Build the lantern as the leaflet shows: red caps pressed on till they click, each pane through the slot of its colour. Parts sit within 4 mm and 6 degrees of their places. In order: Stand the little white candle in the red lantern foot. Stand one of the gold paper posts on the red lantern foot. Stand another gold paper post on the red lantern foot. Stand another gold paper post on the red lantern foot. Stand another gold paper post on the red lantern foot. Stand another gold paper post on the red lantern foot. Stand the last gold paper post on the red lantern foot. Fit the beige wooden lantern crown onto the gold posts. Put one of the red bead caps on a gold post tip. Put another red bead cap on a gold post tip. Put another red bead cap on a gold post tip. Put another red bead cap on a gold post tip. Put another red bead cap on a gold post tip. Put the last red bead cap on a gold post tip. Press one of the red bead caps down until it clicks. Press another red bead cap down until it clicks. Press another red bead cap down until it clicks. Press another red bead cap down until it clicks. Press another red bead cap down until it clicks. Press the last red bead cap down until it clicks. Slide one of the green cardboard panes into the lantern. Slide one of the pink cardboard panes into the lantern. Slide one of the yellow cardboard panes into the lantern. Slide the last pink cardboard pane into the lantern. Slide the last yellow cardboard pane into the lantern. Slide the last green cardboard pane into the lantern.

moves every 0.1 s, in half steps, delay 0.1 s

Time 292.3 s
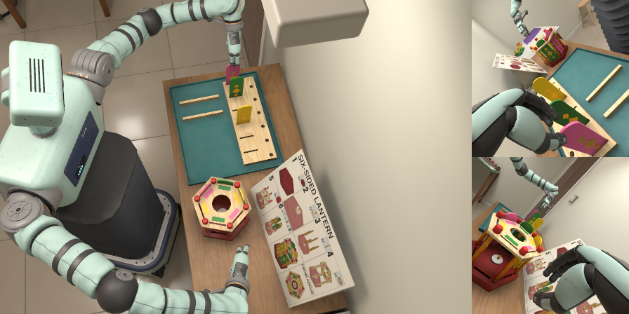C567 R510810303504595532528468591025t513521604i518558605m503559605e441742273 L504812479499600504478496597020t513477605i520444605m505444605e431784495

hold
hold
hold
L497496495
hold
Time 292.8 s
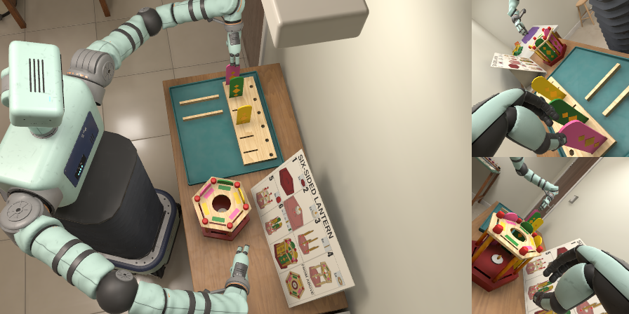C567 R510811303504595532528468591025t513521604i518558605m503559605e441742273 L504812479499600505478495597020t513477605i520444605m505444605e432784495

hold
hold
L497510495502498499500
L497526492503498498500t500496500i500502500m500503500
